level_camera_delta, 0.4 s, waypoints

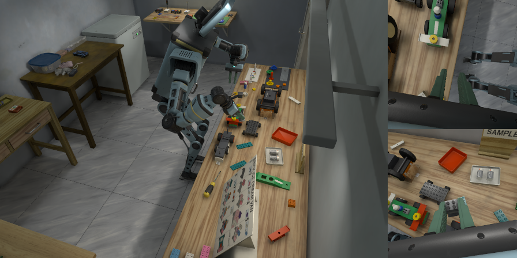R 221 915 1188, 63 76 14, 21 0 -98, 21. L 221 958 1628, -12 93 -35, -94 0 33, 23. Base. Camera 1127, -3 64 77, 100 4 0

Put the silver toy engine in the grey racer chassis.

R414588488499549501492 L500500500500500500500 B500500500
